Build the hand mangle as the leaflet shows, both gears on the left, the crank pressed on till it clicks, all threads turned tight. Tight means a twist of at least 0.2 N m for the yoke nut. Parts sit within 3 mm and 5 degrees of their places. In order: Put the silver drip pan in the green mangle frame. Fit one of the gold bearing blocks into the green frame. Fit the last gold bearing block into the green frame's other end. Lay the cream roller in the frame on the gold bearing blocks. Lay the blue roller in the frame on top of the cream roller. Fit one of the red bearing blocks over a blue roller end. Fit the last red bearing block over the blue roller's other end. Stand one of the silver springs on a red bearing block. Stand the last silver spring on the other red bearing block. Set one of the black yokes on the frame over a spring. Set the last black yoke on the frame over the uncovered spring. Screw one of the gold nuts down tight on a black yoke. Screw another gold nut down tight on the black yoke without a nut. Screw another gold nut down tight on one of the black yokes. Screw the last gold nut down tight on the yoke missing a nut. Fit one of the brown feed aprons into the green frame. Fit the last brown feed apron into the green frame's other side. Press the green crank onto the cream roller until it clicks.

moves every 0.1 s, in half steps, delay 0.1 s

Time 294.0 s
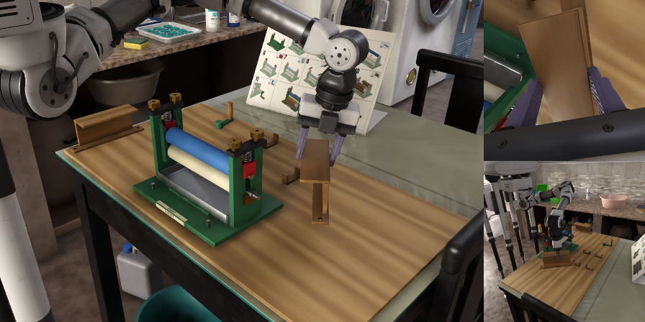C530 R536617461483599504598517495056e467534496

R400484565496418502500e372512555
R398488564495424504500e373506541
R395494562496434505500e375494525
R395496559496448505500
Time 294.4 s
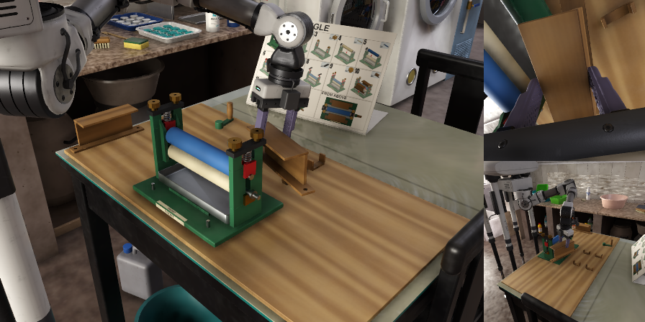C530 R515614475485598491585518550056e440535507

R397502548498470503500
R408512537
R440530521
R474544505
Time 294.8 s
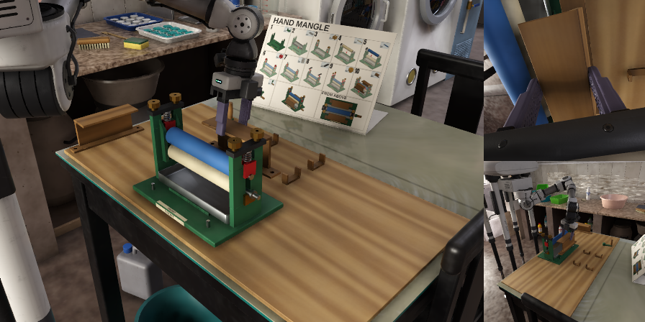C530 R494614486486598486570520569056e416532508

R491540496
R493526492
R495512494500500500500
hold
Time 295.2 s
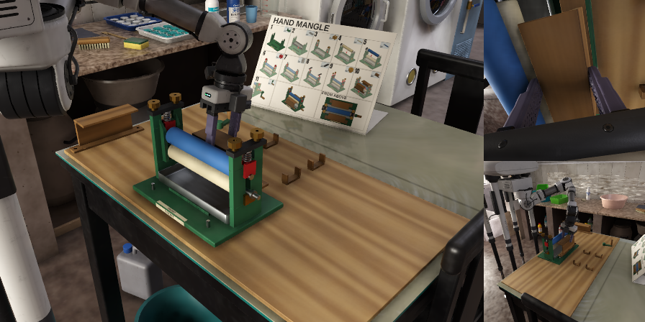C530 R490622486485598486570520569056e414535509

R500500500
hold
hold
R500500497
R499502494501500498500
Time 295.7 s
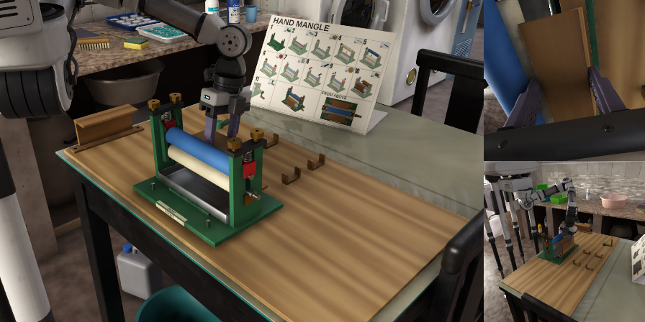C530 R490623486485598486570520569056e414536509

R501506496504500498500
R501506498
R502504501501500498500
hold
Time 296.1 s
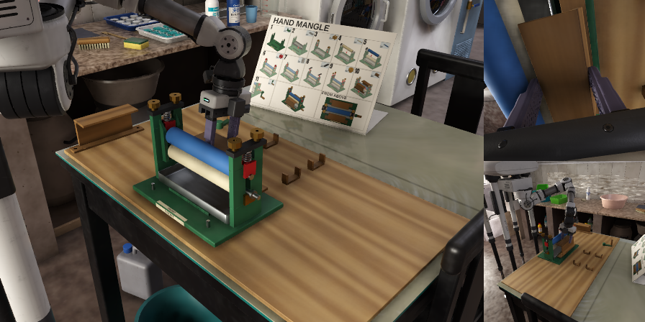C530 R490624485486598488570519569056e415535509

hold
hold
R501500498
R500504497500502500500
R500508497
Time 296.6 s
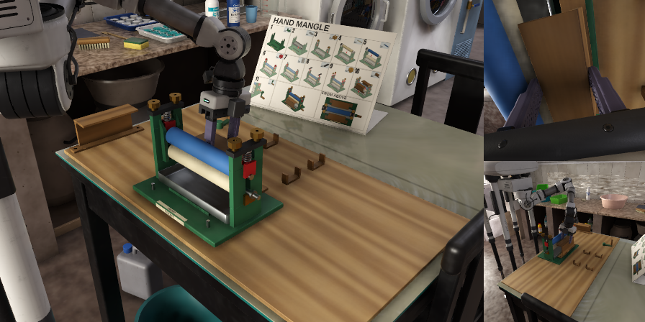C530 R490624485487598488570518569056e414536509

R500510500
R499512502
R500510500
R500508500
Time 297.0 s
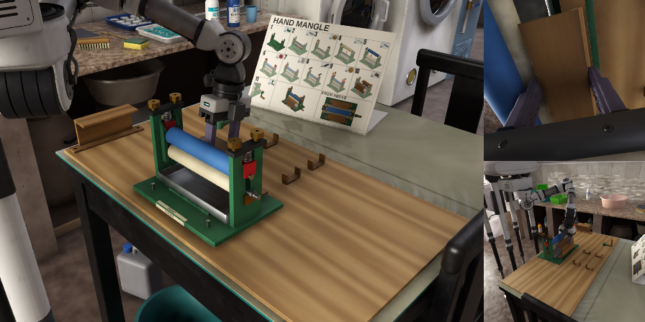C530 R490626485487598487571518568056e415537510

R500510500
R499510502
R500510500
R500506500
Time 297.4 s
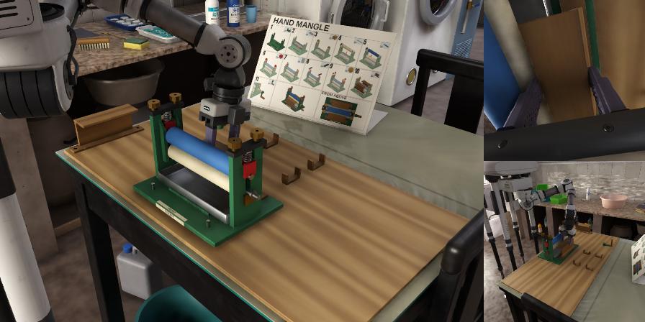C530 R490629485487598488571518568056e415538510

hold
hold
R500500500
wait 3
R500500500500500500510
R500500500500500500505
hold
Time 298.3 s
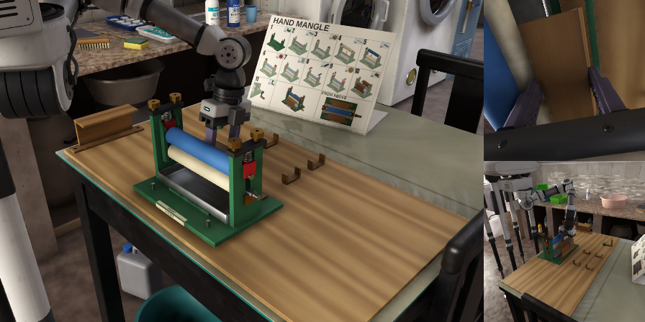C530 R490629485486598488571518568056e416538510

hold
hold
hold
hold
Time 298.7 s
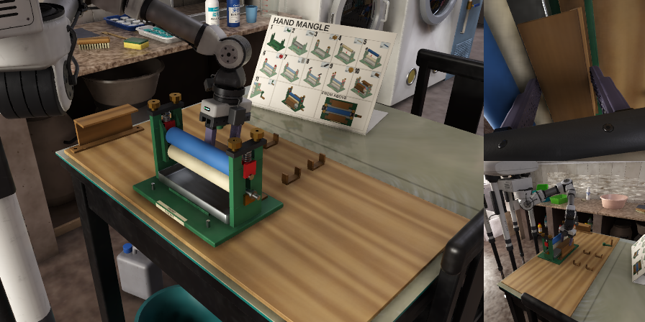C530 R490629485487598488571518568060e416538510

hold
hold
R503486502
R507468508
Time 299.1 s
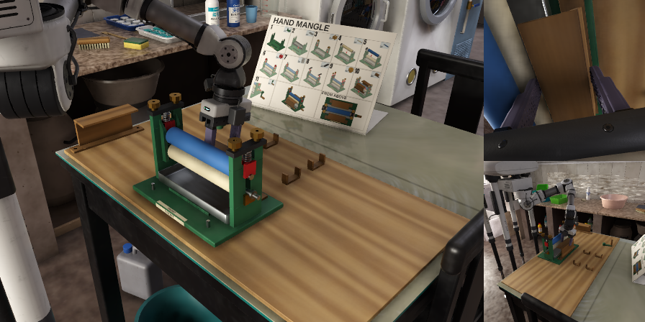C530 R490629485487598488571518568060e416538510

R519442519
R531426533500502500517
R548418550498518493500
R557422567494536488500
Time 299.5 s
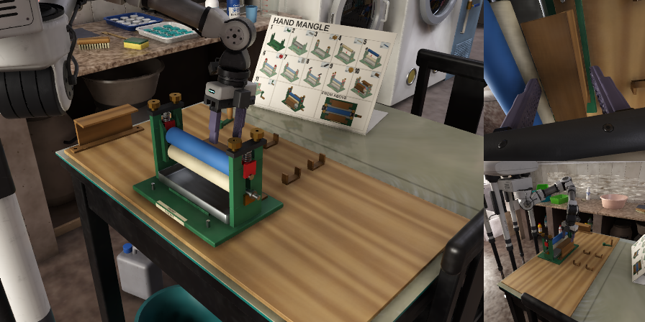C530 R494618488487598488571518568061e416533508

R556428583493554482500
R547434594494566478500
R532444605493576475500
R514454612496582472500
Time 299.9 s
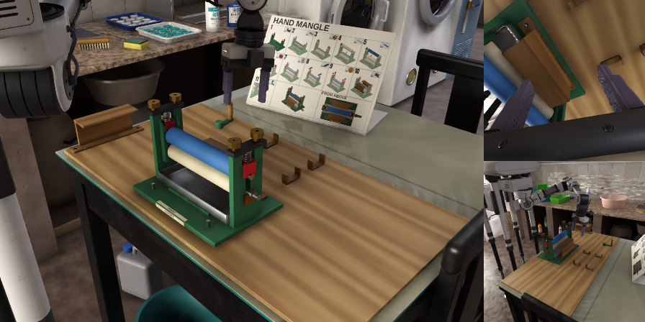C530 R505602505494599486592511537078e418534509

R495470615497586470500
R476482617500586470500
R459496614504582471500
R445508606506578472500
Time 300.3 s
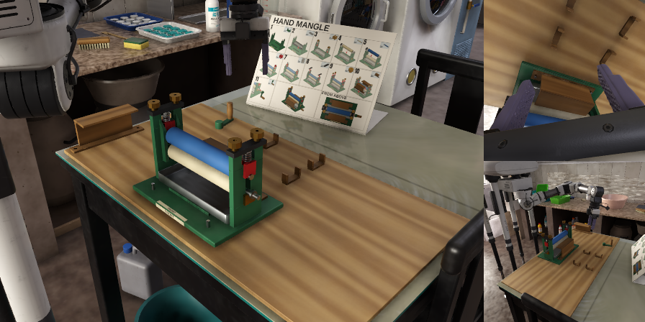C530 R504595529506598483597490478078e415543511

R432518599506570475500
R424524593507558478500
R417530586505534486500
R412536579
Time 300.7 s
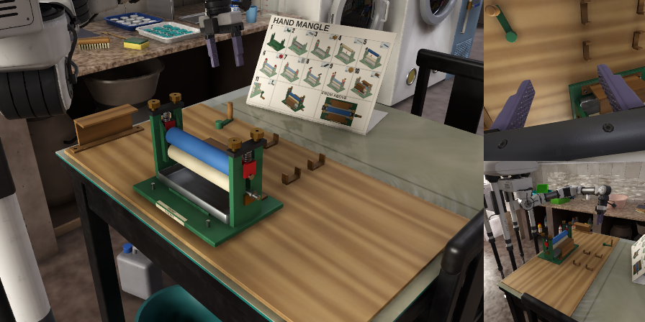C530 R490598550516597481571475434078e406552512

R407540573
R405542569502500501500
R403542565
R401542561
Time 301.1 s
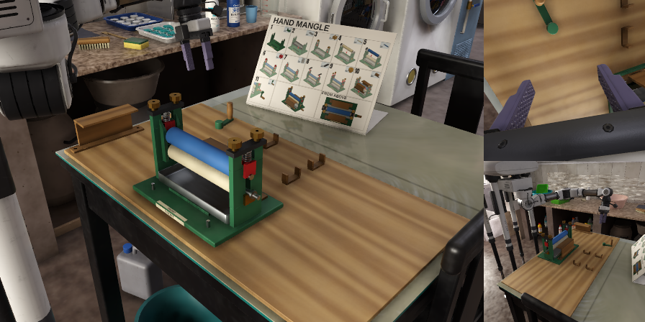C530 R471606566517597481566474430078e400557511

R398544557
R398544551
R404540546
R416534537
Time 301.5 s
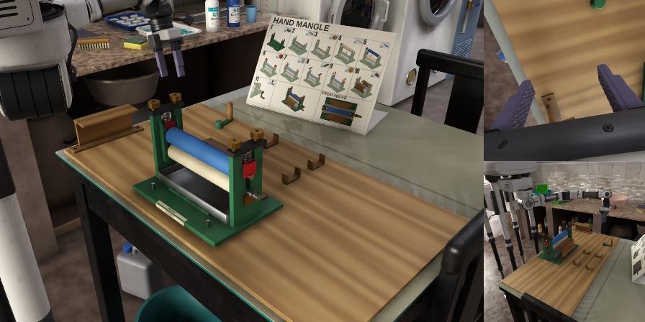C530 R449615578518596481566474430078e395561510

R437526525
R458516516
R478506509
hold
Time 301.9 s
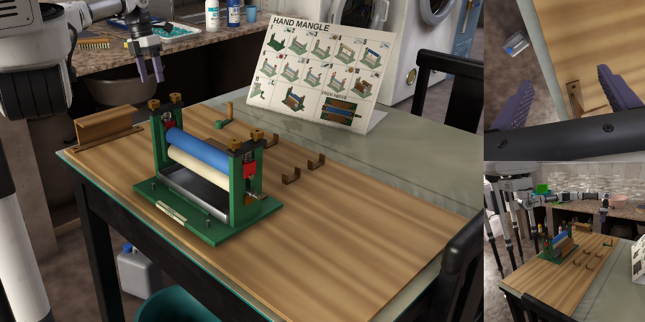C530 R435621583518596481566474430078e395563510

hold
hold
R500500500 B496499500
B486494500
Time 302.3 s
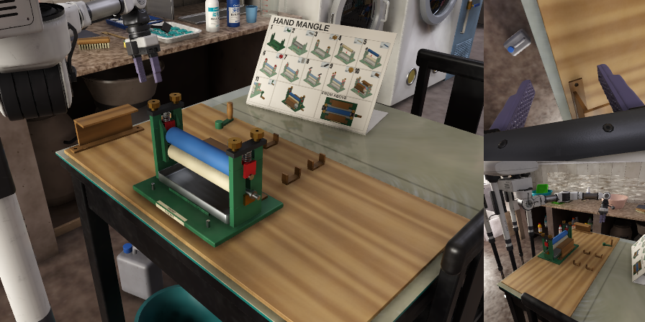C530 R434621584518597481566474430078e395564510

B471488500
B458483500
B450480500
B449479500
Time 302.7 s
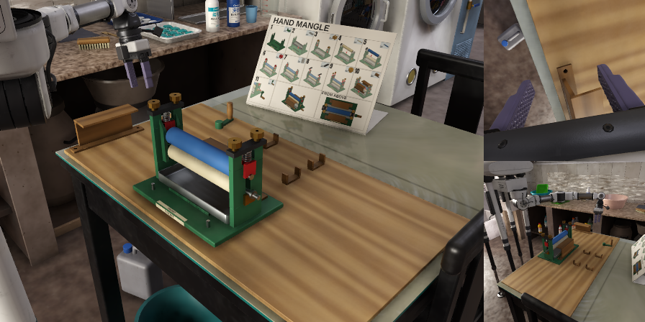C530 R428621571517597481566474430078e390564499

B455482500
B467486499
B482492499
hold
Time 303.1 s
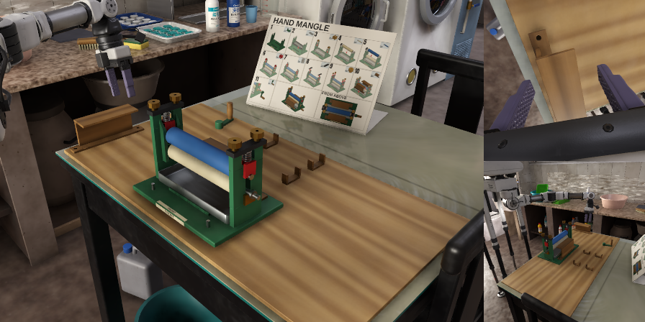C530 R421621553518597481566474430078e381564481

hold
hold
hold
hold
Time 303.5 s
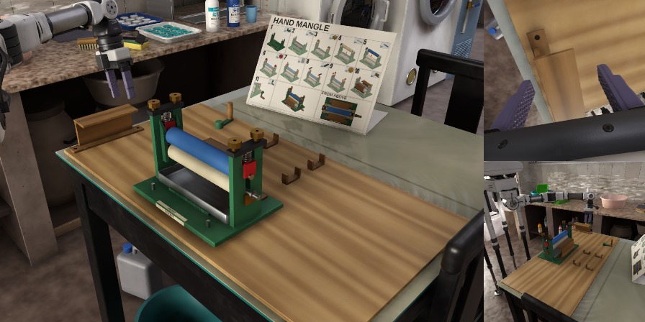C530 R421622554518597481566474430078e381564479

hold
hold
R497506500
R496510499500502500500
R494514498
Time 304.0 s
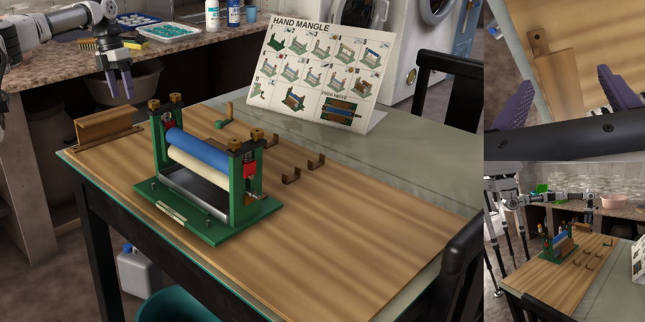C530 R420622553517597481566474430078e381564479

R496512499500502500500
hold
R500502500
hold
hold
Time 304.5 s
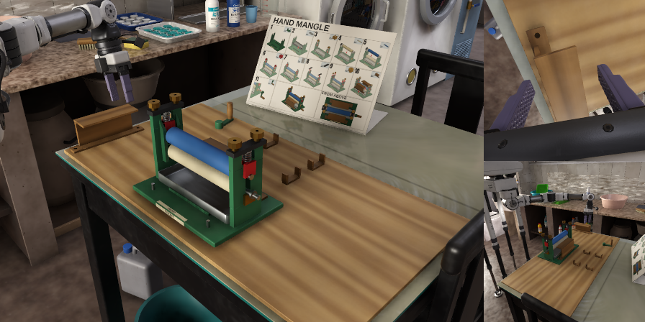C530 R420624553517597481565474429078e380565479

R488504489
R478506476
R461510462
R452514450500502497500
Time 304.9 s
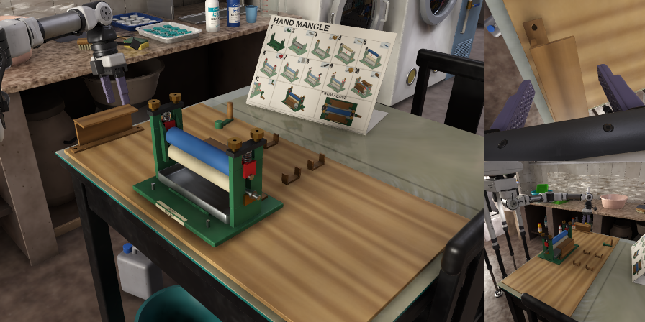C530 R417625550517597481565474429078e376565478

R453528453
R463538463498500499500
R481538479
R492528491498500499500
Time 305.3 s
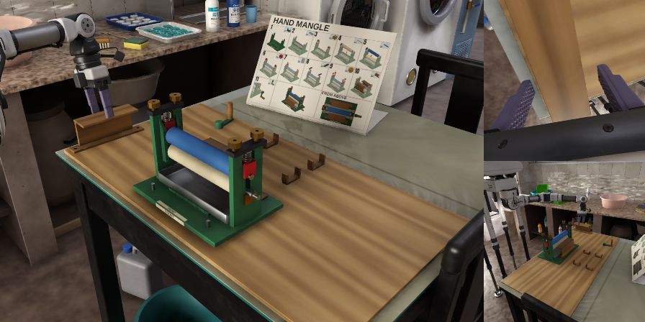C530 R408631541518596481565474428078e361568471

R498516499
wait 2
R500500500500500500460
R500500500500500500460
R500500500500500500460
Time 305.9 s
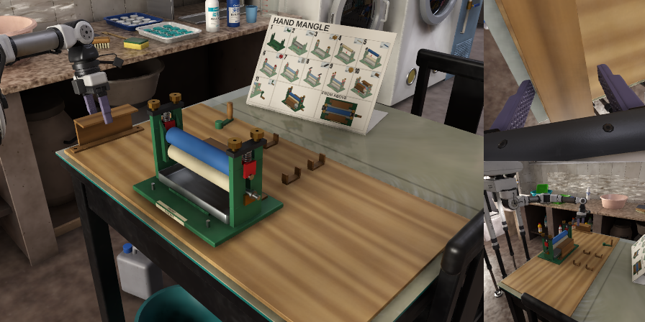C530 R407634541519596480564473428078e360570470

hold
R500500500500500500460
R501500498500500500490
R501502498500500500490
